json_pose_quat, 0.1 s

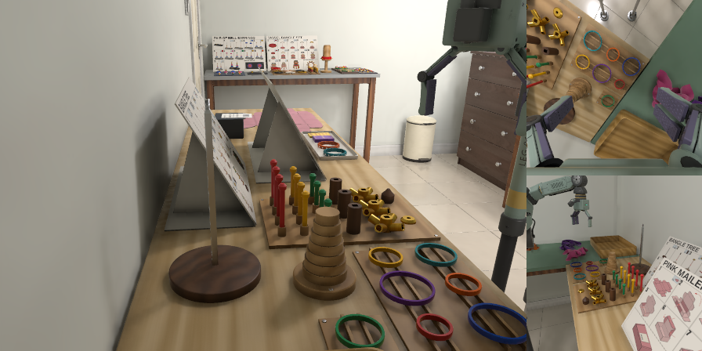R 573 -40 278, 0 0 -100, 0 100 0, 120. Base. Camera 1105 224 399, -57 -75 -34, -80 60 0
{"arm": {"position": [0.573, -0.040, 0.278], "rotation": [0.000, 0.000, -1.000, 0.000], "gripper": 0.120}, "base": [0.000, 0.000, 0.000]}

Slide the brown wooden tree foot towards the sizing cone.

{"arm": {"position": [0.578, -0.045, 0.274], "rotation": [0.008, 0.008, -1.000, 0.006], "gripper": 0.080}}
